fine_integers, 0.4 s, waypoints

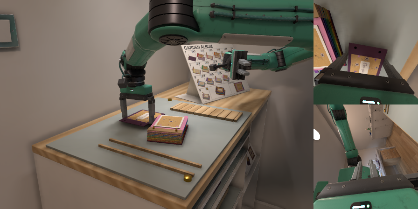R 375 59 205, -58 81 0, 0 0 -100, 22. L 665 311 30, -6 0 -100, 99 10 -6, 110. Base. Camera 94 936 335, 59 -76 -29, -79 -61 0
37512,5926,20461,-15146,-4890,4860,2172,66475,31102,3037,-20779,-23017,595,11000,0,0,0

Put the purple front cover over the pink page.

37501,5923,20458,-15136,-4896,4843,2172,66420,31105,2794,-20984,-23244,73,11000,5,-22,-4
